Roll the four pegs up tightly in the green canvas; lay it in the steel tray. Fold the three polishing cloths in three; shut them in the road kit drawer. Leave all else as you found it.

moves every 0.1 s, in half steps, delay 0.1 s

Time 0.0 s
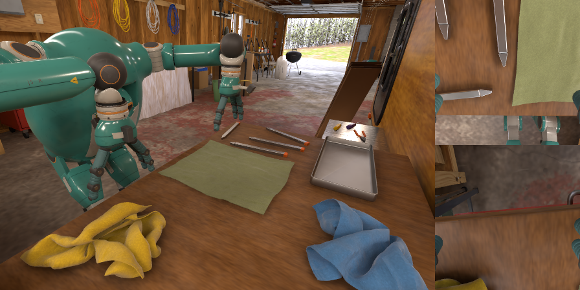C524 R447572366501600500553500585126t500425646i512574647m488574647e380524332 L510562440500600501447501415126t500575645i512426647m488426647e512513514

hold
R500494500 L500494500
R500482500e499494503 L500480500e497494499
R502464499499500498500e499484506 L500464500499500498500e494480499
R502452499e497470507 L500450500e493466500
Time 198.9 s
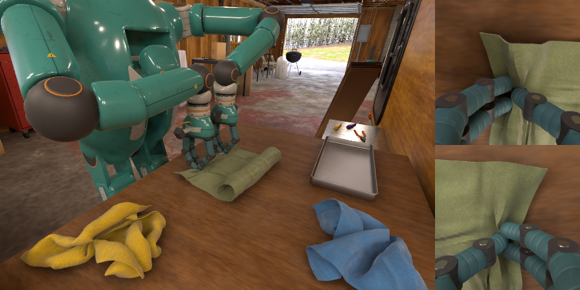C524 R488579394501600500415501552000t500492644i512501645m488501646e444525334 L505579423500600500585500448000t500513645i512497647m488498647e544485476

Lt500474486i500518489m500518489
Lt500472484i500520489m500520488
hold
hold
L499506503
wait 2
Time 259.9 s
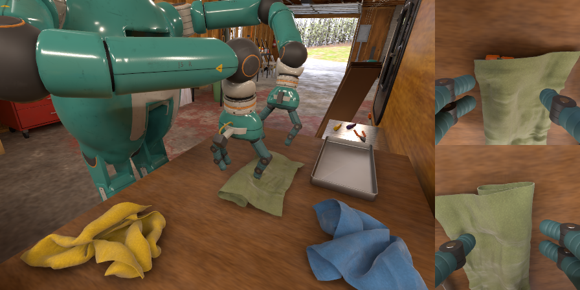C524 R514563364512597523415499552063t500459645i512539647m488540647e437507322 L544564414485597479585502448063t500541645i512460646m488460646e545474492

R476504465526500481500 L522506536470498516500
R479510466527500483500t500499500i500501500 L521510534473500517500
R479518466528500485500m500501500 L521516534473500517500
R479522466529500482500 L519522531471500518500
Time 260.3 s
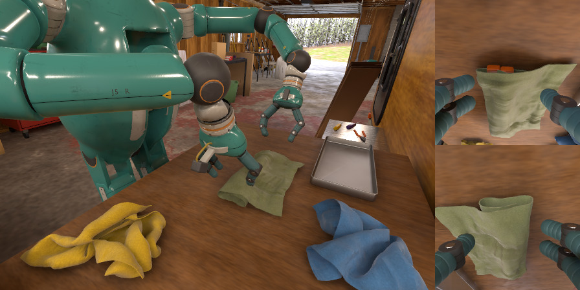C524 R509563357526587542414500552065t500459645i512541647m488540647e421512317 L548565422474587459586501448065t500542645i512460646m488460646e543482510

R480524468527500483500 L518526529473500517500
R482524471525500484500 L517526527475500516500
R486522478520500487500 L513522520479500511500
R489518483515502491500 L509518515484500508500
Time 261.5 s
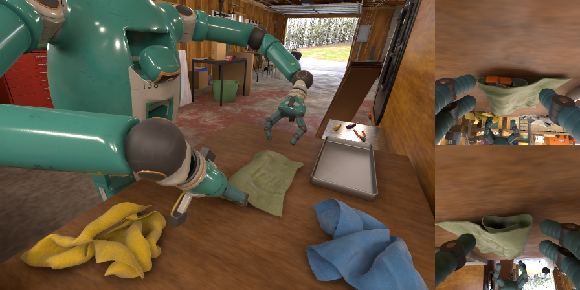C524 R505568349537571560415501552061t500461645i512539647m488538647e408519317 L552570428463571440585501448060t500539645i512462646m488462646e540495520

R525476522476498515500t500508499i500494499m500494499 L491476466523500484500t500489498i500509499m500508499
R528482523476498515500t500503500i500497500m500496500 L490482464524500485500t500497500i500502500m500503500
R529492524478500514500t500510500i500489500m500489500 L490492464524500485500t500488498i500510499m500510499
R531496523478500514500t500508499i500493499m500493499 L492496465522500486500t500497501i500504501m500504501
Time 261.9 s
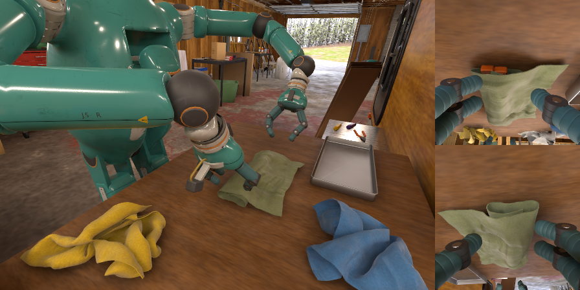C524 R510563354528584547414500552050t500467645i512534646m488533646e419513317 L551565421471584454585501448046t500531644i512468646m488468646e543484511

R534498524478500514500t500502500i500498500m500498500 L494498459522500486500t500497501i500504501m500504501
R538498523478500514500t500503500i500498500m500498500 L495498458522500486500i500500501m500500501
R541500524478500514500t500513497i500490498m500490498 L494498457522500486500t500488497i500509498m500509498
R543500523477500512500t500502500i500498500m500497500 L497500457522500486500t500499500i500502500m500503500
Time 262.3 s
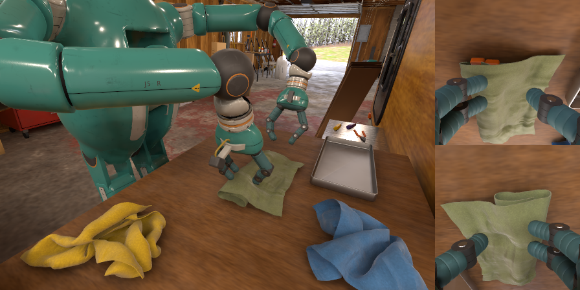C524 R517563358519593532414500552039t500472645i512528646m488528646e433509320 L549565413480593468585500448038t500527645i512472647m488472647e545478497

R541502521477500512500t500506499i500495499m500495499 L498502459520500487500t500493499i500506499m500507499
R540504520478500514500t500498502i500499501m500499501 L498502459520500487500t500501502i500502501m500502501
R542514519478500514500t500501500i500500501m500499500 L501514457522500486500t500499500i500501500m500501500
R544526518478500514500t500508498i500494499m500494499 L505526455524500485500t500492498i500506499m500506499
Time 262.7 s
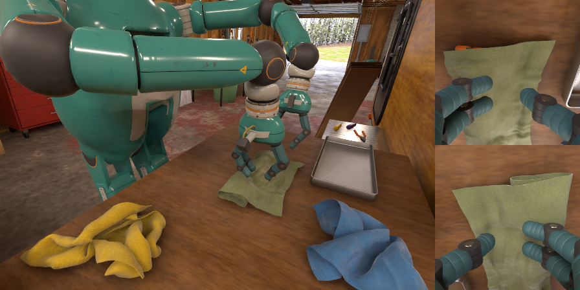C524 R526564363510598516415500552026t500479644i512522645m488522646e449505329 L549565404490598484585500448025t500521645i512478646m488479646e544475480

R539536513480500513500t500501500i500499500m500499500 L505536462520500487500t500501500i500501500m500500501
R530540510484500508500t500506498i500495499m500495499 L504538469514500489500m500499501
R516538507490500504500t500495502i500501501m500502501 L502538485507500493500i500498501
R504534502 L501536494t500502501m500499500
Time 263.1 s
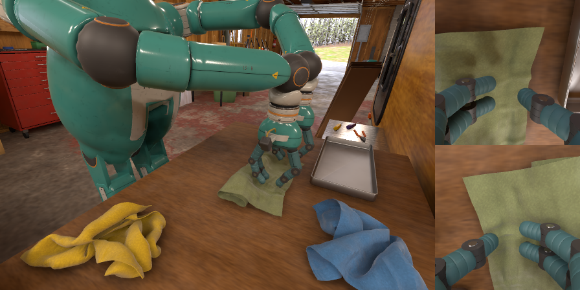C524 R534571365500600501415500552019t500483644i512519645m488519645e463505342 L551572396499600499585500448023t500520645i512480646m488480647e539479462

R500528500i500502501 L500528500
R500524500 L500522500500500500500
L500512500
hold
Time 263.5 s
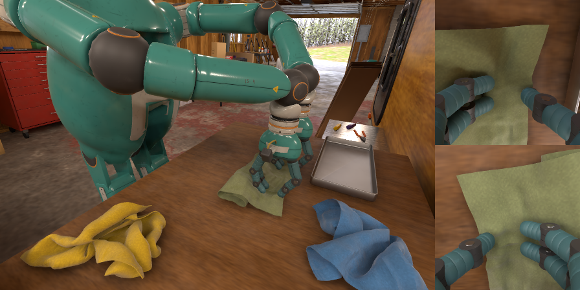C524 R535577366500600500415500552025t500478645i512520646m488520646e464508344 L551578396500600500585500448026t500522645i512479647m488479647e538483459

R500500500
hold
hold
R500502500 L500502500
R500504500 L500504500
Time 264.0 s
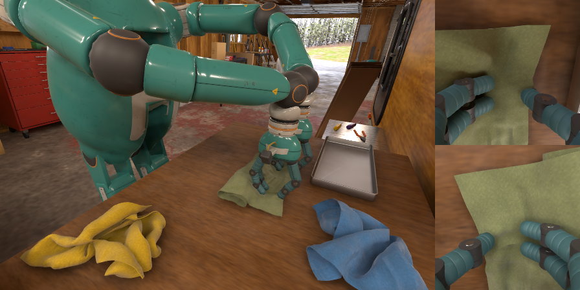C524 R535578366500600500415500552025t500478645i512520646m488520646e463509344 L551579396500600500585500448026t500522646i512479647m488479647e538484459

R500506500 L500506500
R498508501t500499500 L500508500
hold
hold
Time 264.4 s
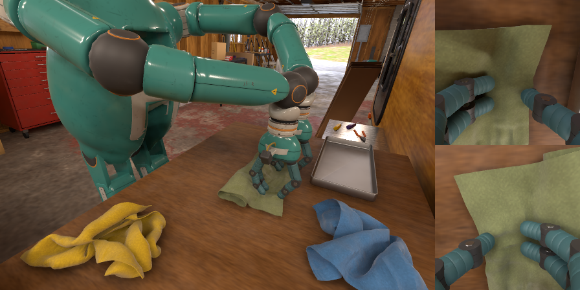C524 R535578366501600500415501552025t500479645i512520646m488520646e463509345 L551579396500600500585500448026t500522646i512479646m488479646e538484459

R500506500
Rt500503501i500497501m500497501 L500506500t500496500i500503501m500503501
Ri500496501m500496501 L500504500t500495500i500504500m500504500
Rt500504500i500495500m500496500 L502504499t500495500i500504500m500504500
R499504498t500505500i500494500m500494500 Lt500495500i500505500m500505500
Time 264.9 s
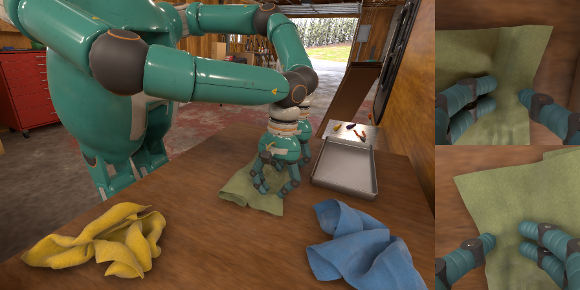C524 R535578366501600500415501552021t500480646i512518647m488518647e463509345 L550580396500600500585500448019t500518645i512482646m488482646e538484459

Rt500505500i500494500m500495500 L502502499t500495500
Rt500505500i500495500m500495500 Lt500495500i500504500m500504500
Rt500505500i500495500m500495500 Lt500495500i500504500m500504500
Rt500505500i500495500m500495500 Lt500495500i500504500m500504500
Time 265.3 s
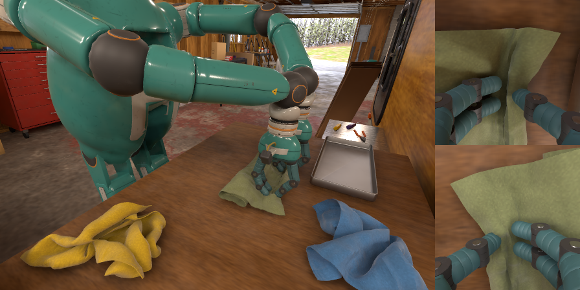C524 R535578366501600500415501552009t500486645i512512647m488512647e463509344 L551580396500600500585500448009t500513645i512487646m488486646e538484459

Rt500504500i500495500m500495500 L503504501t500495500i500504500m500504500
Rt500504500i500494500m500494500 Lt500495500i500504500m500504500
Rt500505500i500494500m500494500 L500506500t500495500i500504500m500504500
R500506500i500494500m500494500 Lt500494500i500505500m500505500
